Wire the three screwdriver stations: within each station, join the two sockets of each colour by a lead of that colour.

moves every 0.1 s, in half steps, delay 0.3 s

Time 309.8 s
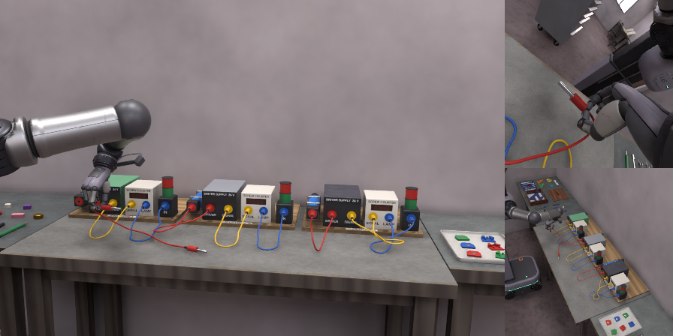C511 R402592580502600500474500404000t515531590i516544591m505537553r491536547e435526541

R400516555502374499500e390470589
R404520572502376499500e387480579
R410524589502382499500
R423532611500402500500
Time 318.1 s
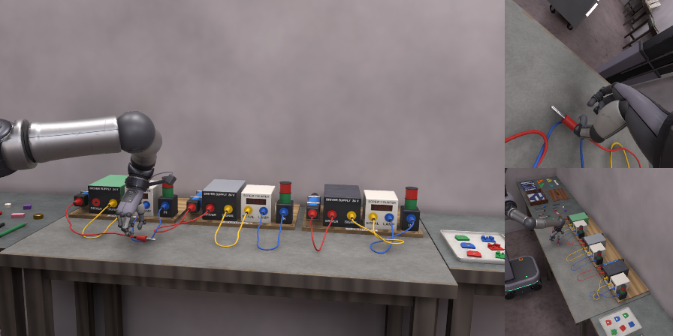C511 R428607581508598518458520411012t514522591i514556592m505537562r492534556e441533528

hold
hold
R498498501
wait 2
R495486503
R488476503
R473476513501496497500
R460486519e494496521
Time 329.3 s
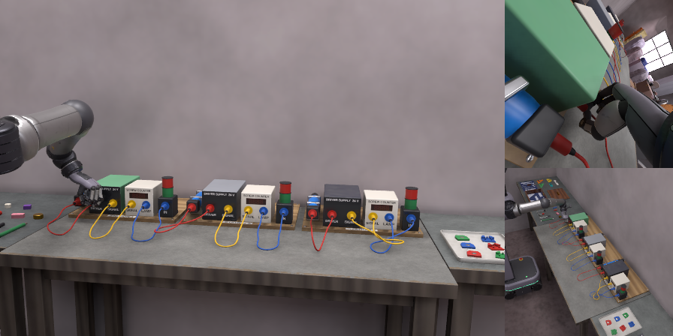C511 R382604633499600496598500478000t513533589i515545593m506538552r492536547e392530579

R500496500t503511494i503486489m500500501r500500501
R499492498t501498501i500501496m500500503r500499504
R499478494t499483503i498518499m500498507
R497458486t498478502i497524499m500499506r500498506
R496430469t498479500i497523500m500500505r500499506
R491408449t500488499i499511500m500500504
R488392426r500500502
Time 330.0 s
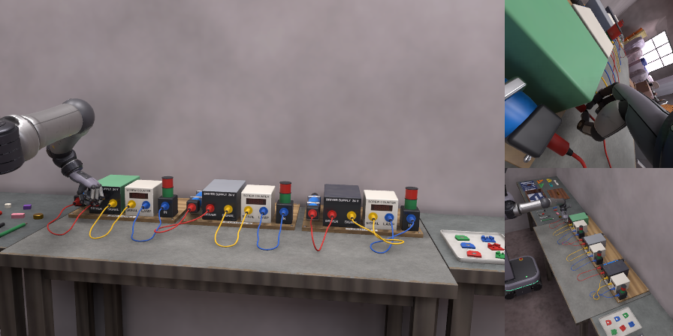C511 R382603632499600496598500478007t513525592i515553591m506537557r492535550e392529579

R485386405t501499500e544404445
R482390386e538396432
R482398375e528392424
R481416380e521406425
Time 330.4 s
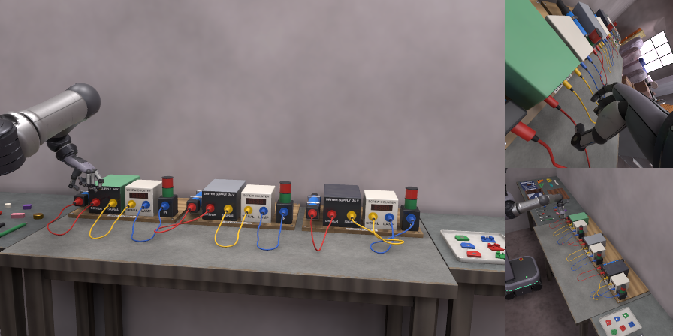C511 R381588624499600497598500478032t513509591i513570592m506537562r492534556e398519574

R484432394e509418431
R487452419e505442446
R492468444
R495482467
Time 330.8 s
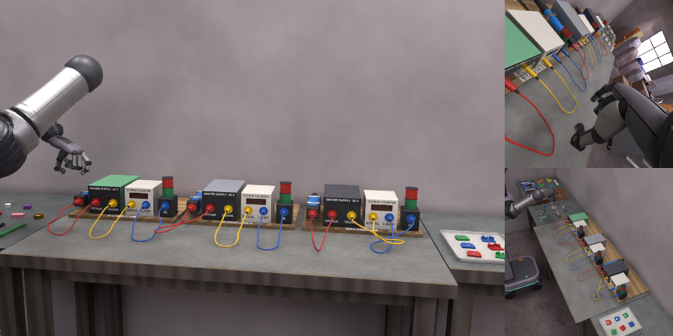C511 R378572605499600497598500478031t513509591i513570592m506536562r492534555e404502563

hold
hold
hold
hold
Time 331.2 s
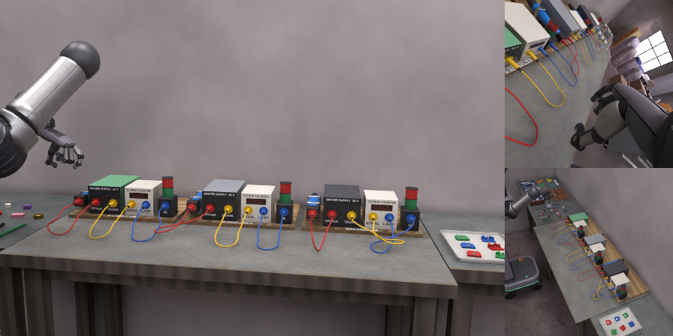C511 R377567596499600497598500478031t513509591i513570592m506536562r492534555e405495555

hold
hold
R496500502
hold
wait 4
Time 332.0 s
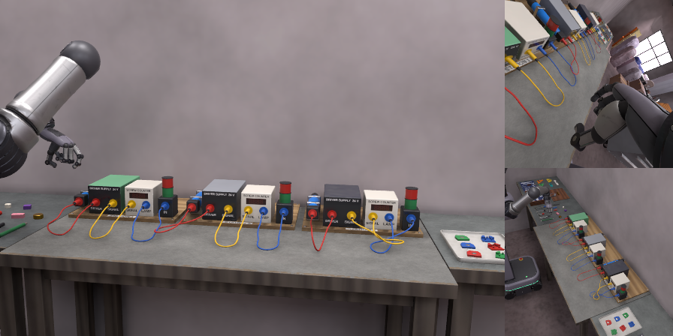C511 R377567596499600496598500478031t513509591i513570592m506536562r492534555e404495555

hold
hold
hold
hold
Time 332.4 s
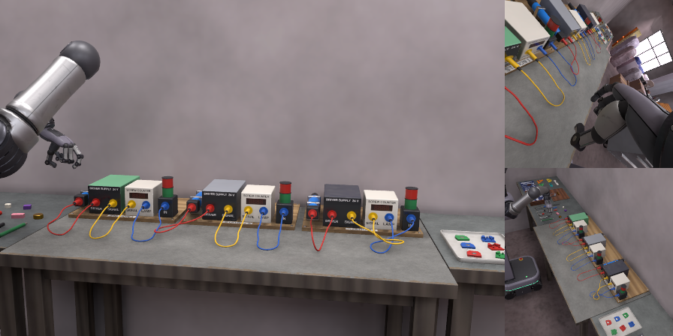C511 R377567596499600496598500478031t513509591i513570592m506536562r492534555e404495556

hold
hold
hold
hold
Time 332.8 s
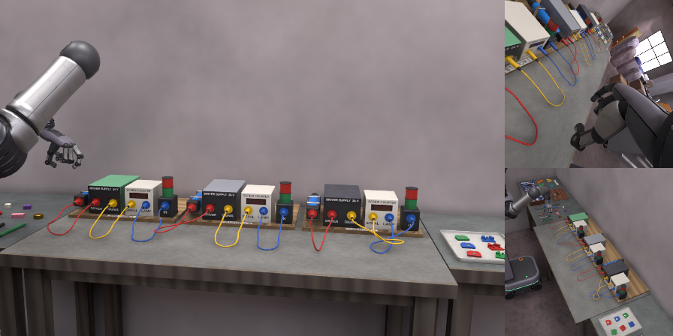C511 R377567596499600496598500478031t513509591i513570592m506536562r492534555e404495556

done
